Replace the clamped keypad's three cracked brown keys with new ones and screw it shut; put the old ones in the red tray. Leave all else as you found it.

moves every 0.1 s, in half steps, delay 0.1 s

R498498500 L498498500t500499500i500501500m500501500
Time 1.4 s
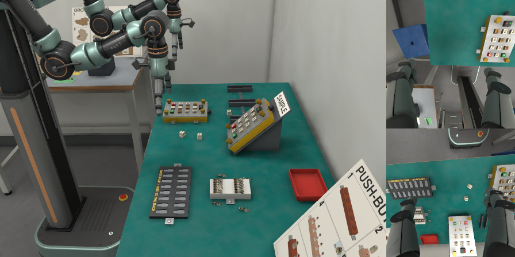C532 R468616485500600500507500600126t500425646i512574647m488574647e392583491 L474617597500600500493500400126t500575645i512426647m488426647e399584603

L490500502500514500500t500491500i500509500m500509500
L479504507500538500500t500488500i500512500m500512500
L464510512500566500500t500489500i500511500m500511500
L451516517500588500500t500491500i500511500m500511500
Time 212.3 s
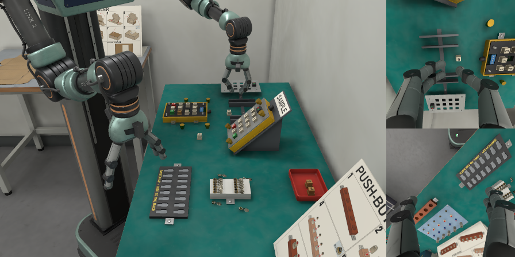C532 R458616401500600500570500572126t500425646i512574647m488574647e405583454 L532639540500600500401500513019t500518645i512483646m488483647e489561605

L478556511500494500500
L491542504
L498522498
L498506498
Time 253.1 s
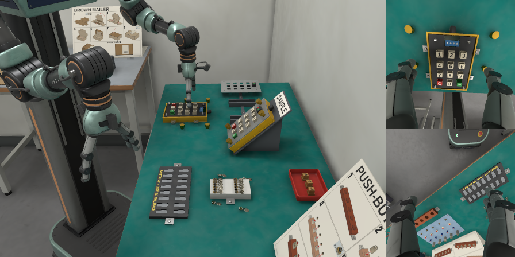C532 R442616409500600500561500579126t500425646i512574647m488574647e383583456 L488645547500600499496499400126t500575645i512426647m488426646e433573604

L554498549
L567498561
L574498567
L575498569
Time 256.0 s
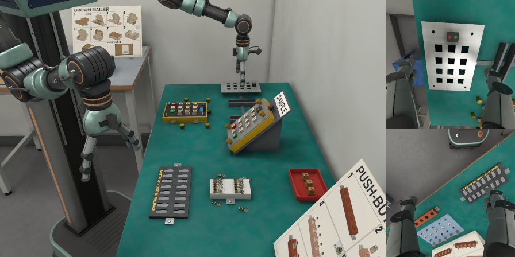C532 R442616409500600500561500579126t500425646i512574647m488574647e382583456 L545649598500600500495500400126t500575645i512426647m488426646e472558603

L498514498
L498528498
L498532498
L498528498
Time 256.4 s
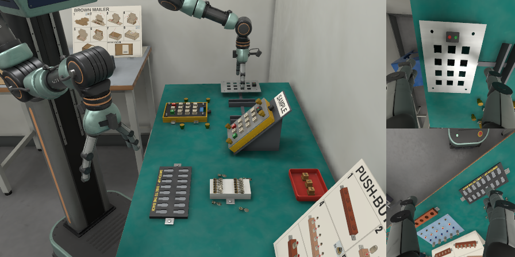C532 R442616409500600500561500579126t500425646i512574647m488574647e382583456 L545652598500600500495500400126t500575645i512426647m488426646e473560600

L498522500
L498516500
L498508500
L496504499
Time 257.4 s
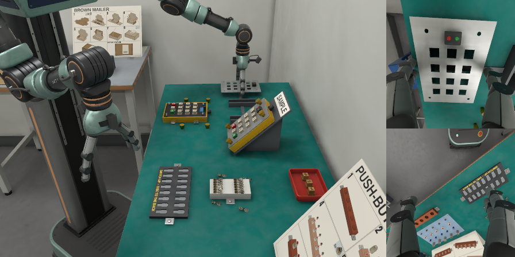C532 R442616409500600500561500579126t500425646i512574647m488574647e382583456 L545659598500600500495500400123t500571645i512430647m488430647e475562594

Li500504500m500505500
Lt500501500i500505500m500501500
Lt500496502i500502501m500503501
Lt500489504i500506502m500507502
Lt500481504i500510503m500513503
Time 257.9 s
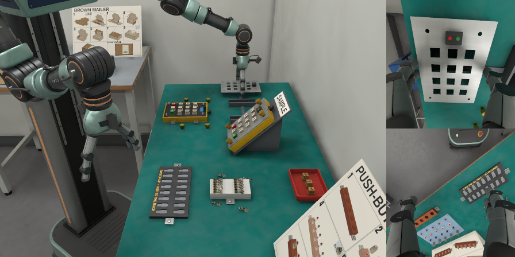C532 R442616409500600500561500579126t500425646i512574647m488574647e382583456 L545659598500600500495500400122t500571645i512433646m488432646e475562594

Lt500482504i500512503m500513503
Lt500482503i500513503m500514503
Lt500483503
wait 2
L498494500
L498492500
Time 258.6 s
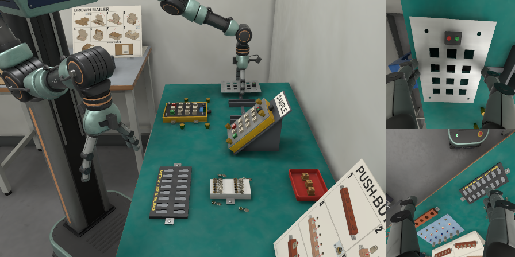C532 R442616409500600500561500579126t500425646i512574647m488574647e382583456 L545659598500600500495500400119t500569646i512433647m488433647e475562594

L498488500
L496480499
L496470499500498498500
L494460499
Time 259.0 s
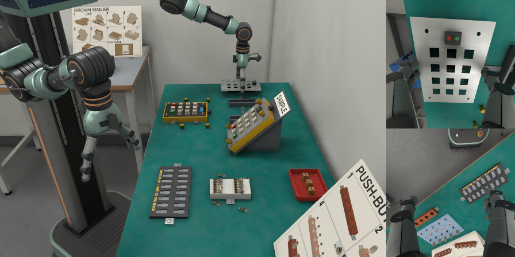C532 R442616409500600500561500579126t500425646i512574647m488574647e382583456 L545656598500600500495500400119t500569646i512433647m488433647e474561596

L486462493500500500500
L478474482
L462486469
L448492458
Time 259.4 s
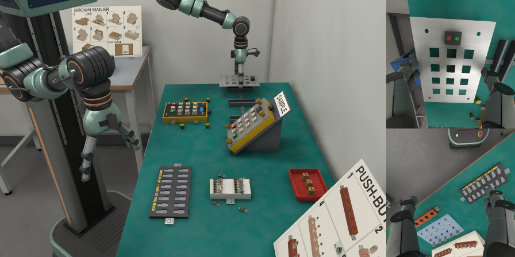C532 R442616409500600500561500579126t500425646i512574647m488574647e382583456 L542650595500600500495500400119t500568646i512433647m488433647e471559603

L433496447
L423498439
L415498433
L413496431
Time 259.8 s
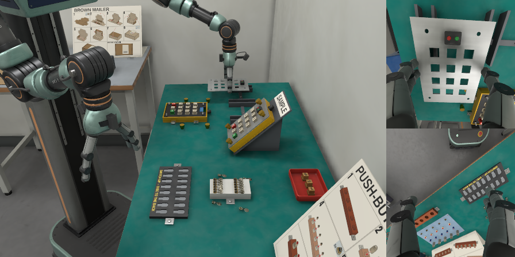C532 R442616409500600500561500579126t500425646i512574647m488574647e382583456 L528650583501600500495500400119t500568646i512433647m488433647e462558611

L413496431
L415498431
L415498433
L415498433
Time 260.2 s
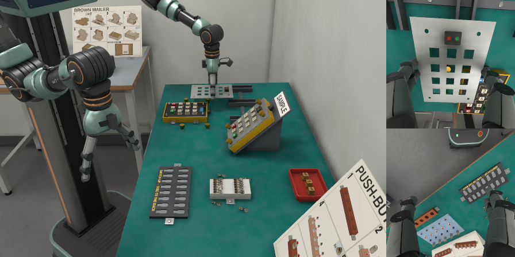C532 R442616409500600500561500579126t500425646i512574647m488574647e382583456 L509650568501600500495500400119t500568646i512433647m488433647e452561614

L415498433
L420496434
L428496442
L443498453
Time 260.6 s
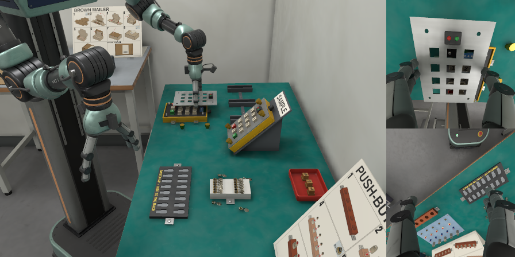C532 R442616409500600500561500579126t500425646i512574647m488574647e382583456 L492650554501600500495500400119t500569646i512433647m488433647e439569608

L455502465
L470506478
L483516487
L493522495
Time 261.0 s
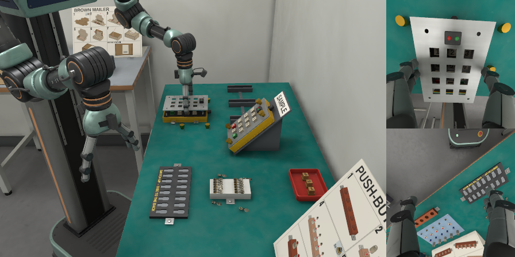C532 R442616409500600500561500579126t500425646i512574647m488574647e383583456 L484651547500600500495500400119t500569646i512433647m488433647e428575601

L496514499
L498504500t500484503i500514503m500515503
L498498500
hold
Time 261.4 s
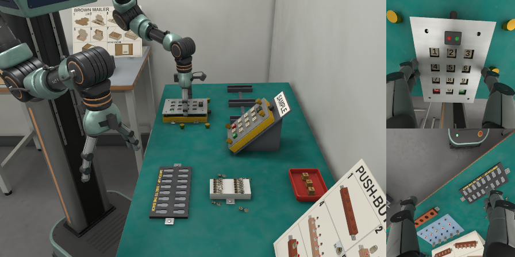C532 R442616409500600500561500579126t500425646i512574647m488574647e383583456 L484655547500600500495500400119t500569646i512433647m488433647e426577599

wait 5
L500498500
hold
L498498500
hold
hold
hold
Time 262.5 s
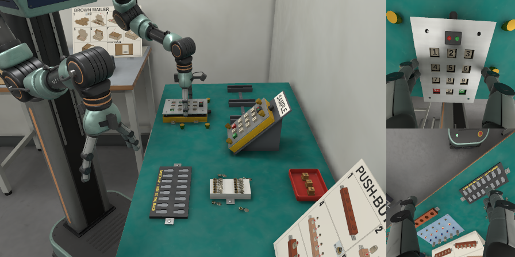C532 R442616409500600500561500579126t500425646i512574647m488574647e383583456 L484655547500600500495500400119t500569646i512433647m488433647e426577599

L498496500
L498498502498500498500
L498500502
L498502500
L498504500
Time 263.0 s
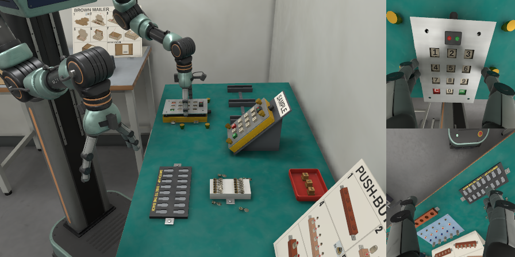C532 R442616409500600500561500579126t500425646i512574647m488574647e383583456 L484655547501600499495499400119t500569646i512433647m488433647e426576600

L498506500
L498506500
L498506500
L498506500
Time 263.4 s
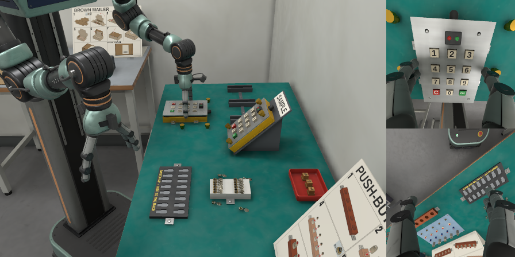C532 R442616409500600500561500579126t500425646i512574647m488574647e383583456 L484657547501600499495499400119t500569646i512433647m488433647e426577599

L498506498
L498504498
L498502500
hold
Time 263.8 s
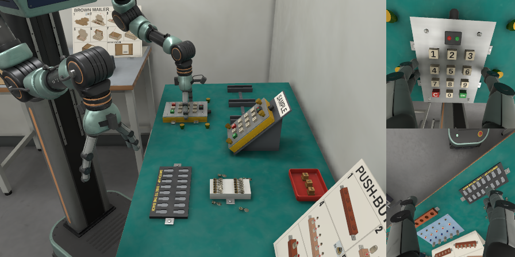C532 R442616409500600500561500579126t500425646i512574647m488574647e383582456 L484658547501600499495499400119t500569646i512433647m488433647e426577598

hold
L498498500
hold
hold
hold
L498498500
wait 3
L498500500t500489502i500509502m500511502
Lt500497501i500503501m500503501
L498486498500500500500t500501500i500499500m500499500
L498470498t500502500i500497500m500497500
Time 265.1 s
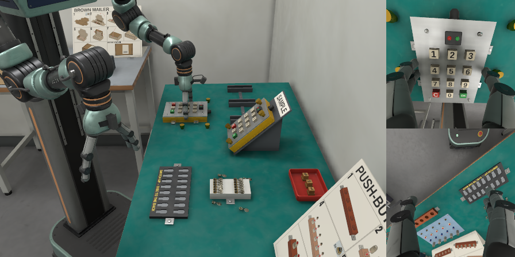C532 R442616409500600500561500579126t500425646i512574647m488574647e383582456 L484658547501600499495499400119t500570646i512433647m488433647e426577598

L498460500t500503500i500496500m500496500
L498460500t500504500i500496500m500495500
L498476500t500503500i500497500
L498490500
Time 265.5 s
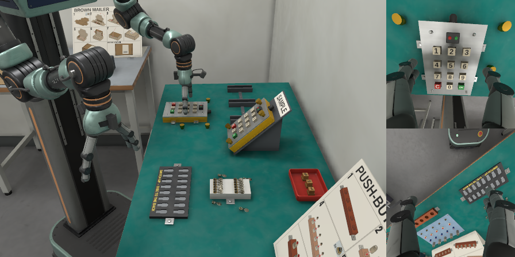C532 R442616409500600500561500579126t500425646i512574647m488574647e383583456 L484651547501600499495499400126t500573646i512428647m488428647e427575601

hold
hold
L509498514500524500500t500496500i500503500m500504500
L523498528500552500500t500488500i500511500m500512500
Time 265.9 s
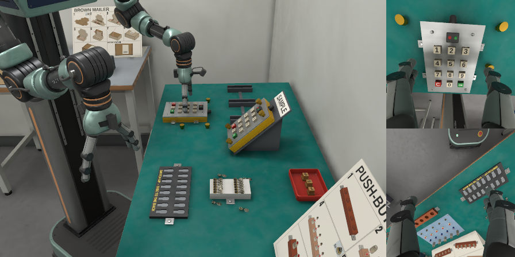C532 R442616409500600500561500579126t500425646i512574647m488574647e383583456 L484650547501600499493499400126t500575646i512427647m488427647e428575602

L536498543502576500500m500512500
L545498554502594500500t500490499i500510499m500511499
L550496559500604500500t500493499i500510499m500511499
L548496559500606500500t500494500i500511500m500511500
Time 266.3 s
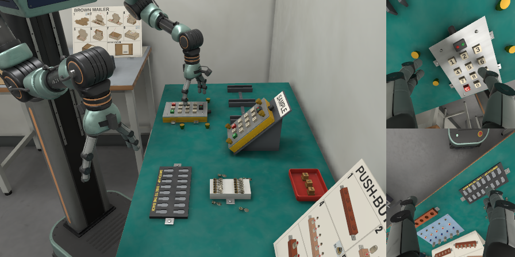C532 R442616409500600500561500579126t500425646i512574647m488574647e383583456 L492650557500600500437500422104t500562646i512439647m488441647e437569610

L548496559500606500500t500495500i500512500m500512500
L542496552500596500500t500494500i500512500m500513500
L536496543500578498500t500493500i500511500m500512500
L525496529502556498500t500492500i500512500m500512500
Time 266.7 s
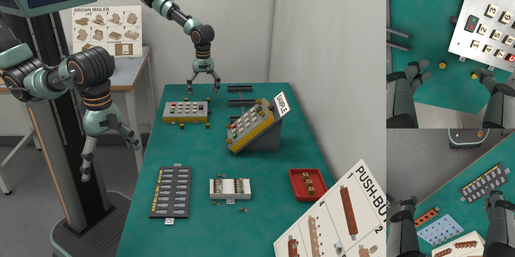C532 R442616409500600500561500579126t500425646i512574647m488574647e382583456 L503650569500600500401500485083t500555645i512453647m488455646e448559617

L511498514502530500500t500491500i500512500m500512500
L501498506t500491500i500512500m500512500
Lt500491500i500512500m500512500
Lt500491500i500512500m500512500
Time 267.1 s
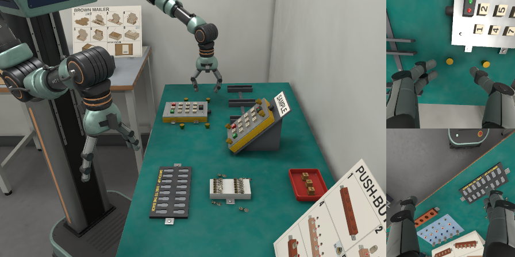C532 R442616409500600500561500579126t500425646i512574647m488574647e382583456 L506650572500600500400500504060t500545645i512467647m488468647e451556618

Lt500488500i500512500m500511500
Lt500488500i500505500m500505500
Lt500488500i500505500m500504500
Lt500488500i500503500
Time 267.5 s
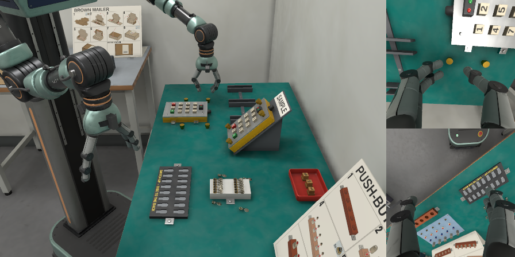C532 R442616409500600500561500579126t500425646i512574647m488574647e382583456 L505650572500600500400500504036t500532646i512478647m488479647e451556618

Lt500499500
Lt500495498i500507498m500506498
L498500498t500495500i500501500m500501500
L500516498t500493499i500504499m500503499
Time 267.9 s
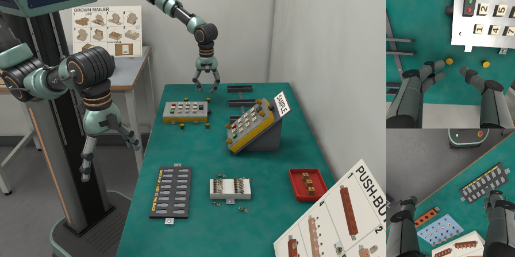C532 R442616409500600500561500579126t500425646i512574647m488574647e382583456 L505650572500600500400500504025t500525645i512482646m488483646e451556618

L500534500t500490497i500506498m500505498
L498542498t500501500i500499500m500499500
L498540498t500501501i500497501m500497501
L498526498
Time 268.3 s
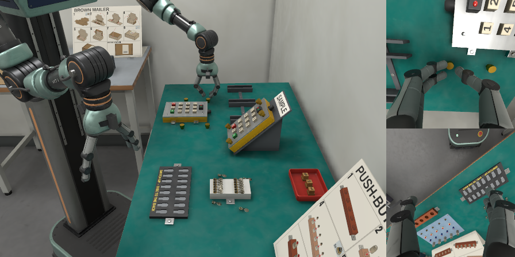C532 R442616409500600500561500579126t500425646i512574647m488574647e382583456 L506658572500600500400500504018t500519644i512484646m488484645e447564612

L496516501
L498508500
L498504500
hold
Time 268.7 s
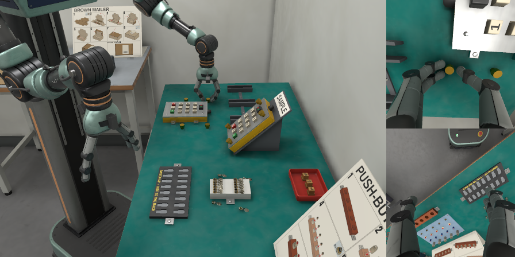C532 R442616409500600500561500579126t500425646i512574647m488574647e382583456 L506661572500600500400500504021t500520645i512482647m488481646e446566610

hold
L498498498
hold
Lt500497500i500503500m500503500
Lt500496500i500505500m500504500
Lt500496500m500504500
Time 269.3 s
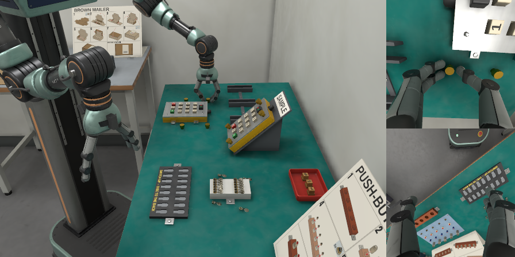C532 R442616409500600500561500579126t500425646i512574647m488574647e382583456 L506661572500600500400500504019t500519645i512482647m488482646e446566610

Lt500496500i500505500m500504500
Lt500496500i500505500m500504500
Lt500496500i500505500m500504500
Lt500501500i500505500m500500501
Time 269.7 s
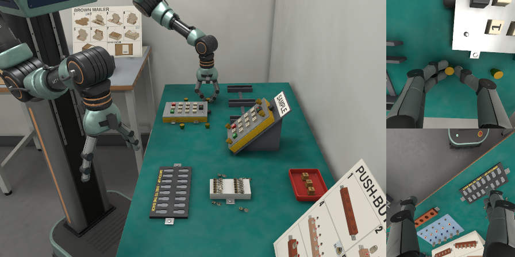C532 R442616409500600500561500579126t500425646i512574647m488574647e382583456 L506661572500600500400500504011t500515646i512488647m488486647e446566610

Lt500497499i500502499m500502499
Lt500493497i500504498m500505498
Lt500491496i500504497m500506497
Lt500492497m500505498
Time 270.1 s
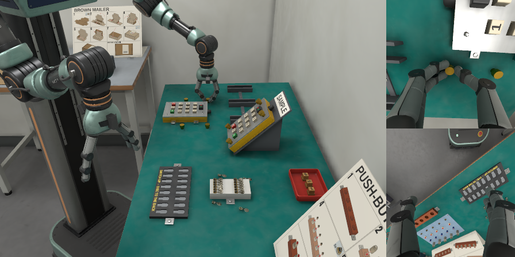C532 R442616409500600500561500579126t500425646i512574647m488574647e382583456 L506661572500600500400500504009t500514645i512489647m488487647e446566610

L498494500i500505498m500506498
L498490500500498500500
L498484500500482500500
L498476498500460498500
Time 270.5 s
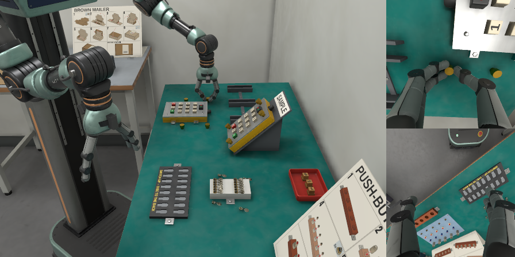C532 R442616409500600500561500579126t500425646i512574647m488574647e382583456 L506660572500600500400500502008t500513645i512489646m488487646e447566611

L497468497500436498500
L497464497498418500500
L496466491498406500500t500492497i500506498m500507497
L494470483500400500500t500491496i500507497m500508497
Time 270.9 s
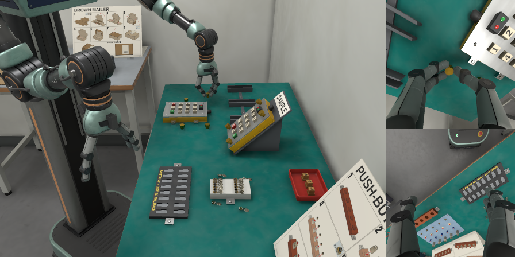C532 R442616409500600500561500579126t500425646i512574647m488574647e382583456 L506654571500600500412500453008t500513645i512489646m488487646e448561615

L490480474500398502500t500490496i500508497m500509497
L488490466500396500500
L485496460500396500500
L485496460500398500500
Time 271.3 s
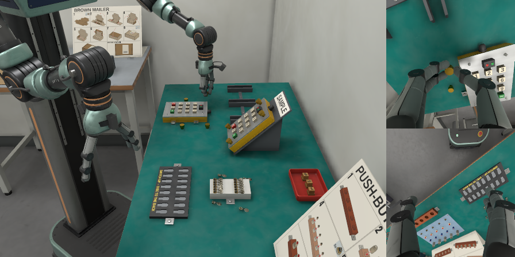C532 R442616409500600500561500579126t500425646i512574647m488574647e382583456 L504651565500600500471500404007t500513645i512490646m488487646e448562614

L486498464500406500500
L488498466500414500500
L490498474500434500500
L492498481500454500500
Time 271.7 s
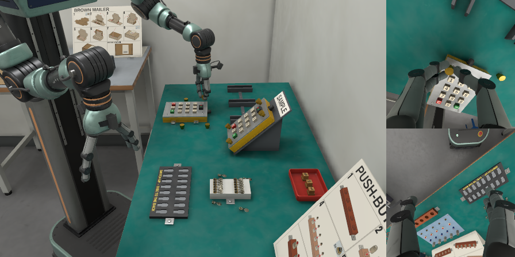C532 R442616409500600500561500579126t500425646i512574647m488574647e382583456 L502651557500600500537500407007t500513645i512490646m488487646e445568608

L494498491500474500500t500492497i500506498m500507497
Lt500494498i500504499m500506498
hold
hold
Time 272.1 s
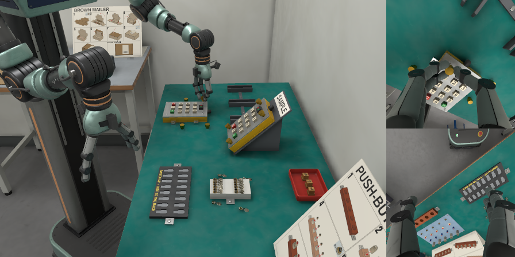C532 R442616409500600500561500579126t500425646i512574647m488574647e382583456 L501651555500600500551500414008t500513645i512489647m488487646e443570606

Li500505498
hold
hold
L498502500
L498506500500500498500
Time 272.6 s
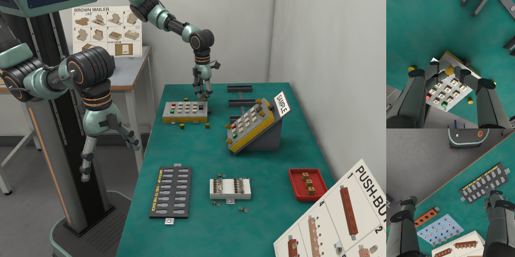C532 R442616409500600500561500579126t500425646i512574647m488574647e382583456 L501651555500600500551500414008t500514645i512490646m488487647e444570606

L498508500
L498506500
L500504498
L498504498
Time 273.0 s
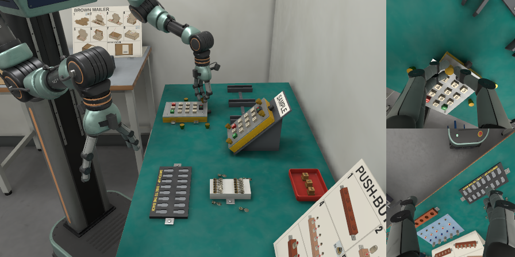C532 R442616409500600500561500579126t500425646i512574647m488574647e382583456 L501653556500600500551500414008t500514645i512490646m488487647e443571605

L498504500
hold
hold
L498498498500546500500t500492497m500507497
